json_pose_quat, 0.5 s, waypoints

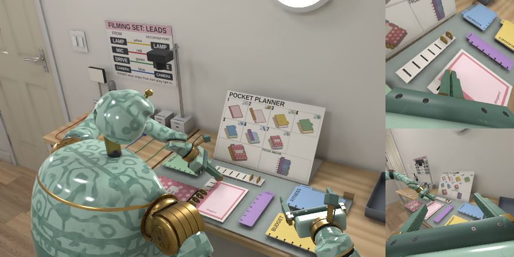R 412 -394 1084, 67 74 -7, 74 -66 12, 110. L 562 58 866, 45 -53 -72, -76 -65 0, 2. Base. Camera -329 -786 1739, 60 64 -48, 71 -71 -7
{"right": {"position": [0.412, -0.394, 1.084], "rotation": [0.241, -0.650, -0.336, -0.638], "gripper": 0.110}, "left": {"position": [0.562, 0.058, 0.866], "rotation": [0.157, 0.843, -0.385, 0.340], "gripper": 0.002}, "base": [0.000, 0.000, 0.000]}

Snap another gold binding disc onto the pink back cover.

{"left": {"position": [0.523, 0.075, 0.859], "rotation": [0.228, 0.750, -0.530, 0.324], "gripper": 0.000}}
